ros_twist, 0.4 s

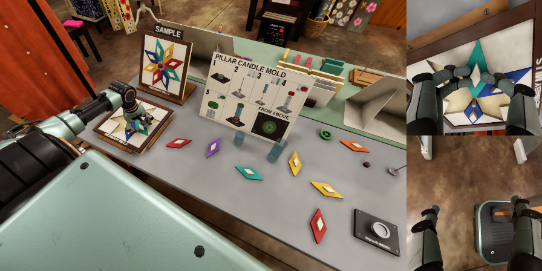R -110 -312 631, -60 16 -78, -2 98 22, 126, tips 0 -75 146, 12 74 147, -12 74 147. L 402 554 876, 8 4 -100, -95 30 -7, 14, tips 0 19 131, 12 -14 128, -12 -10 131. Base. Head 32 55. Camera 112 39 1553, 49 30 -82, 53 -85 0

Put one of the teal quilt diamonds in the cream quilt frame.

right_twist: {linear: {x: 0.000, y: 0.000, z: 0.000}, angular: {x: 0.00, y: 0.00, z: 0.00}}
right_gripper: {position: 0.126}
right_thumb: {thumb_x: 0.000, thumb_y: 0.000, thumb_z: 0.000}
right_index: {index_x: 0.000, index_y: 0.000, index_z: 0.000}
right_middle: {middle_x: 0.000, middle_y: 0.000, middle_z: 0.000}
left_twist: {linear: {x: 0.000, y: -0.001, z: -0.007}, angular: {x: -0.07, y: 0.02, z: 0.00}}
left_gripper: {position: 0.000}
left_thumb: {thumb_x: 0.000, thumb_y: 0.010, thumb_z: 0.003}
left_index: {index_x: 0.000, index_y: 0.000, index_z: 0.000}
left_middle: {middle_x: 0.000, middle_y: -0.019, middle_z: 0.015}
cmd_vel: {linear: {x: 0.000, y: 0.000}, angular: {z: 0.000}}
head: {pan: 0.00, tilt: 0.00}
